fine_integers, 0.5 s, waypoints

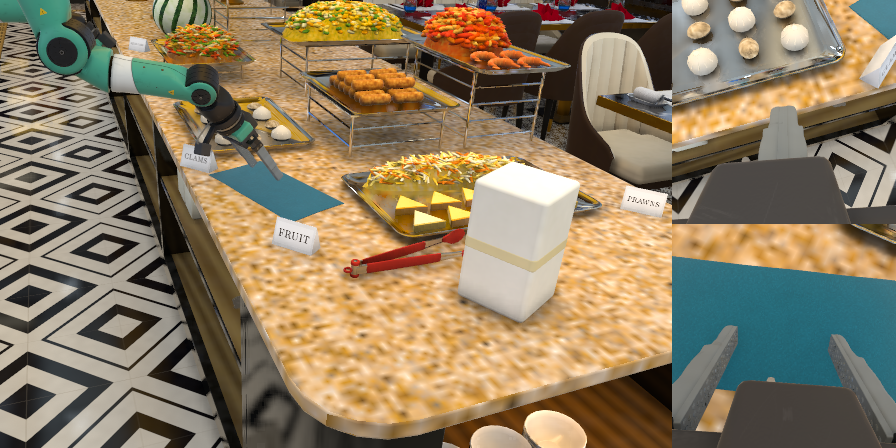R 442 -220 848, 55 20 -81, 35 -94 0, 80. L 238 155 942, 69 -14 -71, -19 -98 0, 0. Base. Camera 73 -1442 1359, 36 82 -45, 92 -38 5
44226,-21959,84828,-28423,-5095,-9287,8000,23799,15491,94242,28231,-2756,11716,0,0,0,0

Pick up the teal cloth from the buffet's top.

47106,-20984,80172,-29019,-5232,-7863,8000,23843,15518,94243,28232,-2752,11718,27,-26,-14,0
